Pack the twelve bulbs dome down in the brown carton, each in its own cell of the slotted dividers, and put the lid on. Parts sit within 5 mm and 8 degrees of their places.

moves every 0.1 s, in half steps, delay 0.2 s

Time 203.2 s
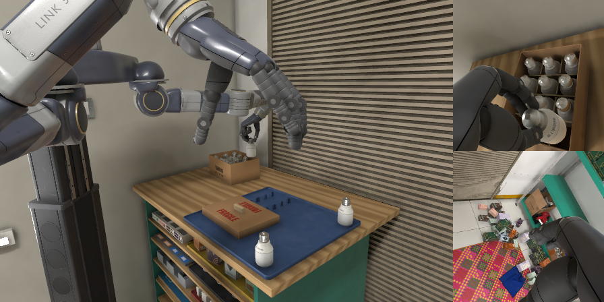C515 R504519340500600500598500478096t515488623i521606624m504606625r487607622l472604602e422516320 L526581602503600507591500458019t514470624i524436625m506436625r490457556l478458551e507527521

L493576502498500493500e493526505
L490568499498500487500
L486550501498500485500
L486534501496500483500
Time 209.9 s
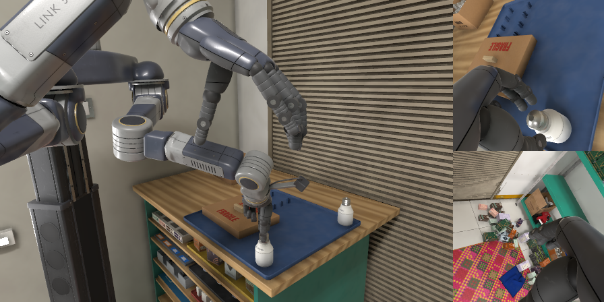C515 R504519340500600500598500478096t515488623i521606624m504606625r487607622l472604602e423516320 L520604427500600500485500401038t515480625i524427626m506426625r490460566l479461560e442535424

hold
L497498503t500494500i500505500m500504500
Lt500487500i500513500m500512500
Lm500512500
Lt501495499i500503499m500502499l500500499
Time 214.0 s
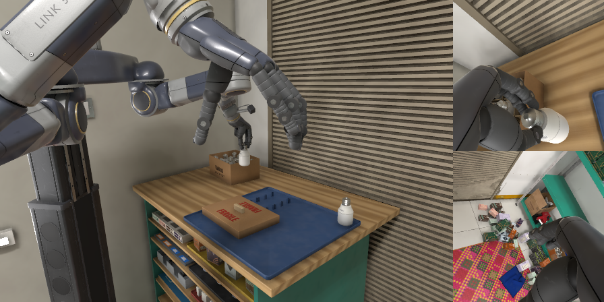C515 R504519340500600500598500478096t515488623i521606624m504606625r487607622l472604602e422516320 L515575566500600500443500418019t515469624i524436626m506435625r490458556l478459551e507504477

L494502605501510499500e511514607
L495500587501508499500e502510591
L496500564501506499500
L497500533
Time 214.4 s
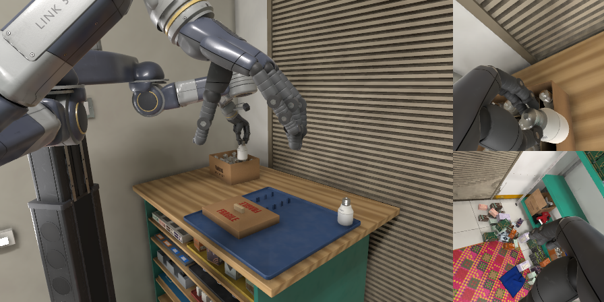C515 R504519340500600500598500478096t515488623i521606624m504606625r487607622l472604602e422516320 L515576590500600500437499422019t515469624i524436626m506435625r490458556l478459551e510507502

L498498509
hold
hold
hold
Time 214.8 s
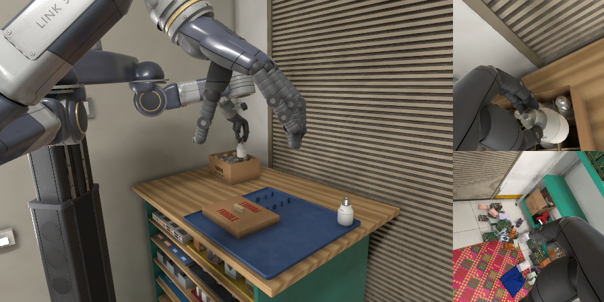C515 R504519340500600500598500478096t515488623i521606624m504606625r487607622l472604602e423516320 L515576596500600500435500424019t515469624i524436626m506435625r490458556l478459551e510508506

hold
L496520499
L496542496500500497500
L496560496e503532503
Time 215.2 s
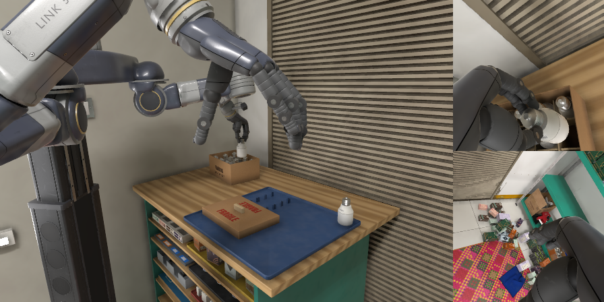C515 R504519340500600500598500478096t515488623i521606624m504606625r487607622l472604602e422516320 L515576596500600500436500424019t515469624i524436626m506435625r490458556l478459551e510509506

L499568499e502536507
L499572499e502542507
L497572500e499544507
L497560500e499536504
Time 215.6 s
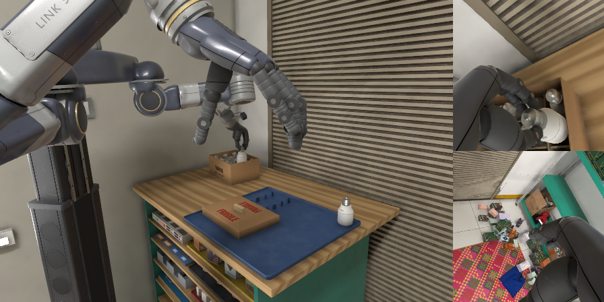C515 R504519340500600500598500478096t515488623i521606624m504606625r487607622l472604602e422516320 L514590596501600500435501424019t515469624i524436626m506435625r490458556l478459551e511517507

L497544500
L497534500
L497524500t500493498i499504498m500504498r500499500
L499512499t500498500i500501500m500501500
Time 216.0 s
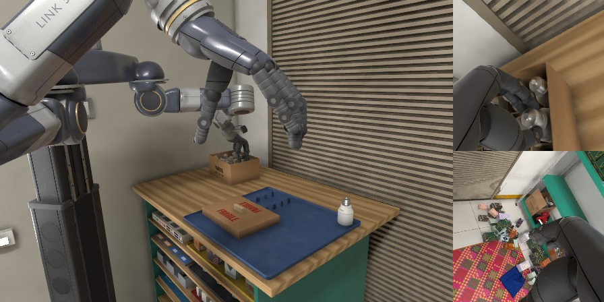C515 R504519340500600500598500478096t515488623i521606624m504606625r487607622l472604602e422516320 L514602595501600500435501424019t515469624i524436626m506435625r490458556l478459551e510524509

Lt500501500i500499500m500499500r500501500
Lt500502500i500498500m500498500r500501500
Lt500503500i500497500m500496500
Lt500503500i500497500
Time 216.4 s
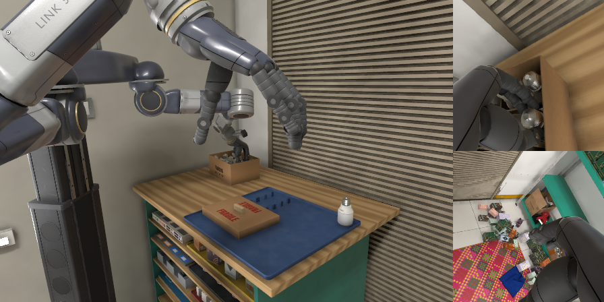C515 R504519340500600500598500478096t515488623i521606624m504606625r487607622l472604602e422516320 L514605595501600500435501424022t515471624i524435626m506434625r490458556l478459551e510525509

Lm500498500
Li500498500m500501500r500500503l500501501
Lt501501500i500499500m500501500r500501503l501502505
Lr500501507l500501504
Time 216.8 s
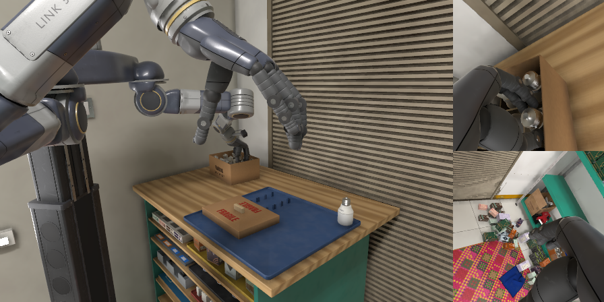C515 R504519340500600500598500478096t515488623i521606624m504606625r487607622l472604602e422516320 L514605595501600500435501424028t514474624i524432626m506431625r490458556l478459551e510525509

Ll501501506
Lt500501500r500500504
Lr500500502l501500504
Lr500500502l500500502
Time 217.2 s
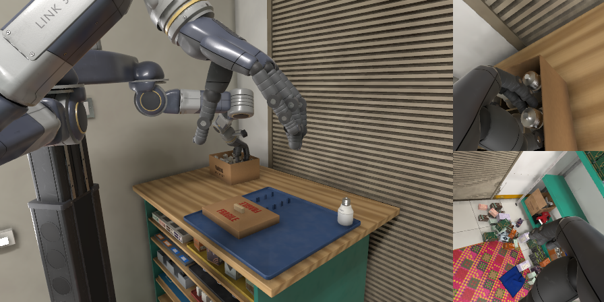C515 R504519340500600500598500478096t515488623i521606624m504606625r487607622l472604602e422516320 L514605595501600500435501424028t515474624i524431626m506432625r490460563l479461557e510525509

hold
L499494501r500500501
L499474501
L500452497t500504500i500496500m500495500e504464493
L509432484500502500500
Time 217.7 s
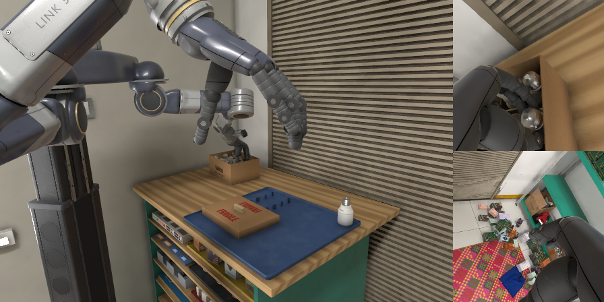C515 R504519340500600500598500478096t515488623i521606624m504606625r487607622l472604602e422516320 L514604596501600500436501424029t515475624i524431626m506432625r490460565l478461559e510524509

L518424468500504500500t500504500
L535448443500508500500e504462439
L550478424500510500500e501474421
L556494416500510500500e497486414
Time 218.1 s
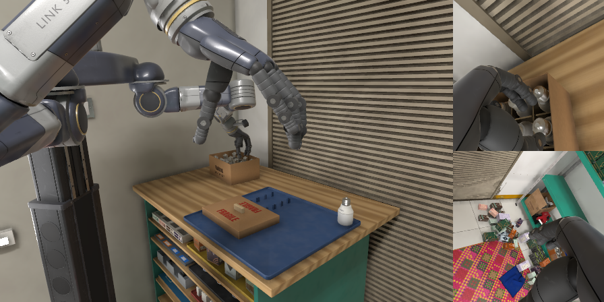C515 R504518340500600500598500478096t515488623i521606624m504606625r487607622l472604602e423516320 L518590591501600501434501425037t515479624i524427626m506427625r490460566l478461559e511514500

L555500415499510501500e492490423
L556500416499510501500e488488424
L556500416500510500500e483486426
L555500415500510500500
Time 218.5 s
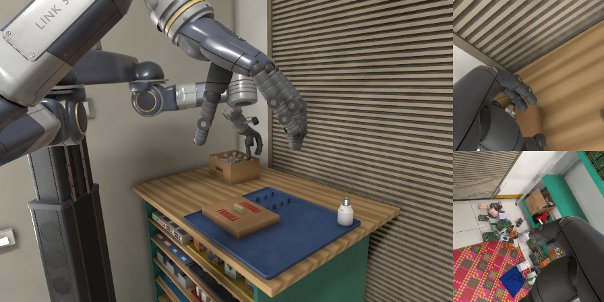C515 R504519340500600500598500478096t515488623i521606624m504606625r487607622l472604602e423516320 L530588572501600500428501430038t515480624i524427626m506427625r490460566l478461559e510511482

L555500415500510500500
L556500416499512499500e477488442
L556500416497512500500e478488450
L556500416499510501500e475488450
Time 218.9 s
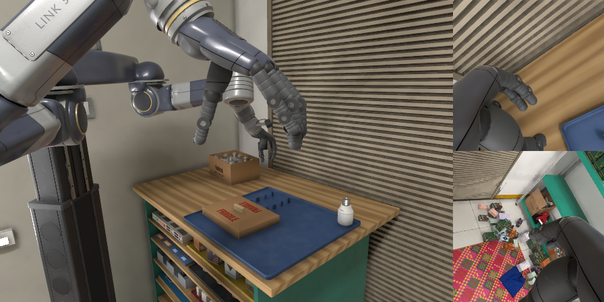C515 R504519340500600500598500478096t515488623i521606624m504606625r487607622l472604602e422516320 L543589553501600501423501436038t515480624i524427626m506427625r490460566l478461559e505509468

L556500416500510500500e475492456
L555500418500510500500e477496460
L555498418500510500500e478502464
L556500416500510500500e480506468
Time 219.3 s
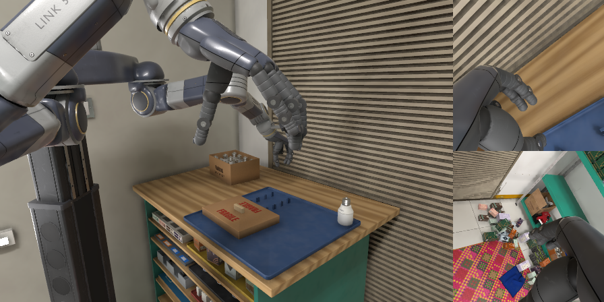C515 R504519340500600500598500478096t515488623i521606624m504606625r487607622l472604602e422516320 L556589534500600500418500443038t515480624i524427626m506427625r490460566l478461559e499507458

L556500416500510500500e483510474
L555500418500512500500
L555498418499512499500
L555500418499510499500
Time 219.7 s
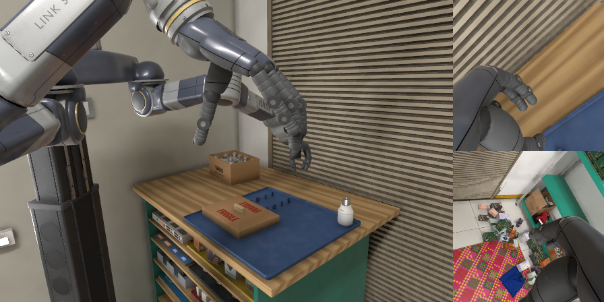C515 R504519340500600500598500478096t515488623i521606624m504606625r487607622l472604602e422516320 L569589515500600500414500449038t515480624i524427626m506427625r490460566l478461559e495509451

L555500418500510500500
L555500418500510500500e498530496
L555500418500510500500e504526501
L554504419499510499500
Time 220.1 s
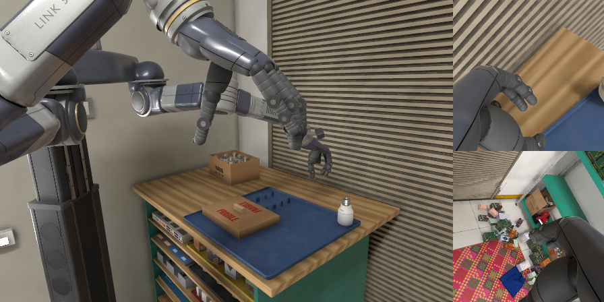C515 R504519340500600500598500478096t515488623i521606624m504606625r487607622l472604602e422516320 L581589496500600501410500457038t515480624i524427626m506427625r490460566l478461559e493516448

L550514427499510499500
L533528452
L514538478
L504526493499502499500
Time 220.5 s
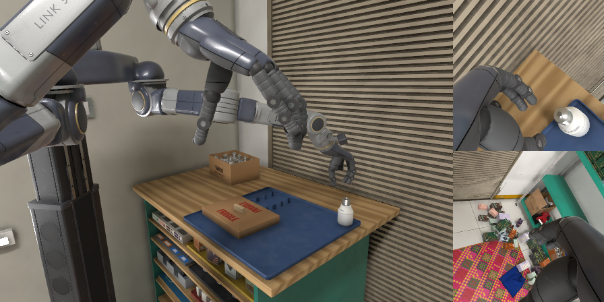C515 R504519340500600500598500478096t515488623i521606624m504606625r487607622l472604602e422516320 L593591479500600501407500463038t515480624i524427626m506427625r490460566l478461559e495523450

hold
hold
hold
hold
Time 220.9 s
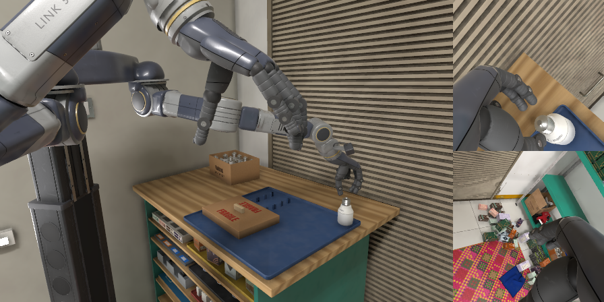C515 R504519340500600500598500478096t515488623i521606624m504606625r487607622l472604602e422516320 L594596477500600500407500464038t515480624i524427626m506427625r490460566l478461559e495526451

hold
L497498506
hold
hold
hold
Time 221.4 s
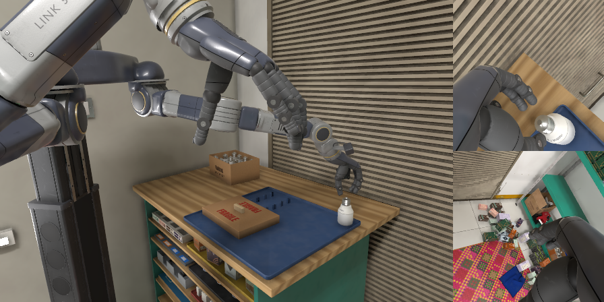C515 R504519340500600500598500478096t515488623i521606624m504606625r487607622l472604602e422516320 L594596477500600500407500464038t515480624i524427626m506427625r490460566l478461559e495526451

L499518504
L499536504
L499542504e508524515
L499534501
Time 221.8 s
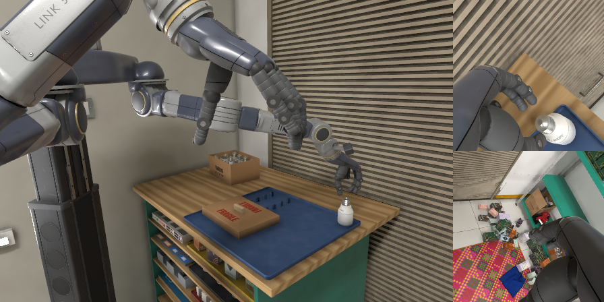C515 R504519340500600500598500478096t515488623i521606624m504606625r487607622l472604602e422516320 L594598477500600500407500464038t515480624i524427626m506427625r490460566l478461559e495528452

L497520503
hold
hold
Lt500495500i500505500m500504500
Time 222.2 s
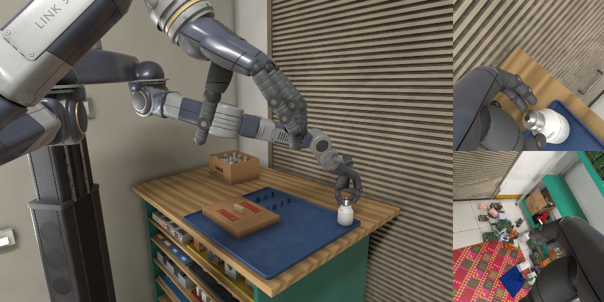C515 R504519340500600500598500478096t515488623i521606624m504606625r487607622l472604602e422516320 L594605478500600500407500464038t515480624i524427626m506427625r490460566l478461559e496531453

Lt500487500i500513500m500512500
Lm500512500
Lt500496499i499502499m500502499
Lt501493497i499502498m500501498r500500498l501500498
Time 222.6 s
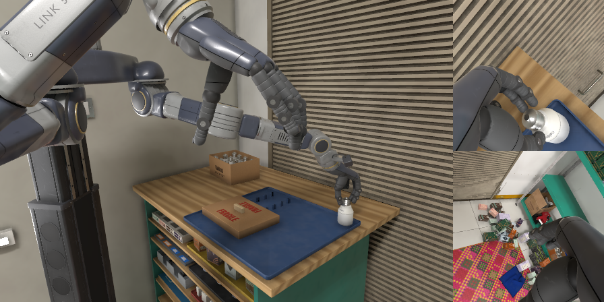C515 R504519340500600500598500478096t515488623i521606624m504606625r487607622l472604602e422516320 L594604477500600500407500464022t515472624i524435626m506434625r490460566l478461559e496531453

Lt501488496i499504498m500503498r500500497
Lt501490498l501500497
Lt501492498r500500497
L497494503m500505498r500500497l501500497
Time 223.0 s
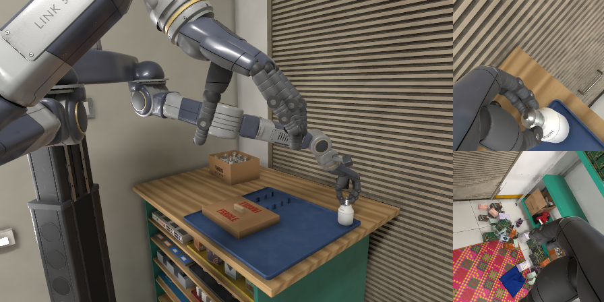C515 R504519340500600500598500478096t515488623i521606624m504606625r487607622l472604602e422516320 L594605477500600500407500464019t515469623i524435625m506434625r490460563l479461558e496531453

L497472503t501491498i499506499
L499442501r500500497l500500498
L499414501l500500498e499454489
L496398504e497438489
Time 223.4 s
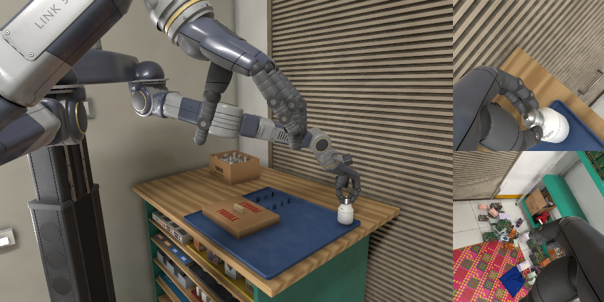C515 R504519340500600500598500478096t515488623i521606624m504606625r487607622l472604602e422516320 L594601478500600500407500464019t515470624i524436625m506435625r490460560l480461555e495527452

L485394516500496500500r500499498l500499498
L472404534500492500500
L453438558499486501500e484456485
L439470577499482501500r499499499l500499499e484462488
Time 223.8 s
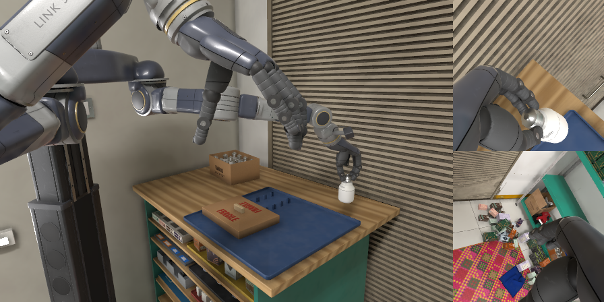C515 R504519340500600500598500478096t515488623i521606624m504606625r487607622l472604602e422516320 L592579480501600500407501462019t515470624i524436625m506435624r490459558l479460552e493514448

L431492586501480501500e484474488
L430498587501480501500
L428500586500480500500r500498499l500499500
L427502587500480500500
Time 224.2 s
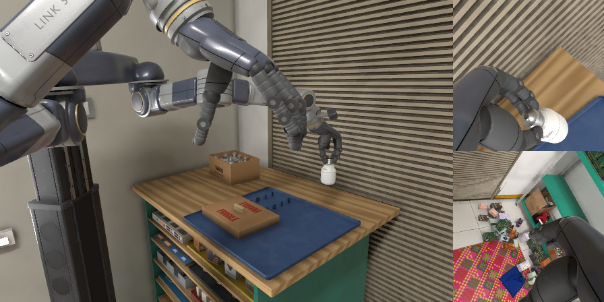C515 R504519340500600500598500478096t515488623i521606624m504606625r487607622l472604602e423516320 L579573496500600500413500450019t515470624i524436625m506435624r490458556l478459551e489507445

L428502586500480500500e505486507
L430502587500478503500e511482515
L428504589500478503500e515484522
L428502589500480500500e515486522
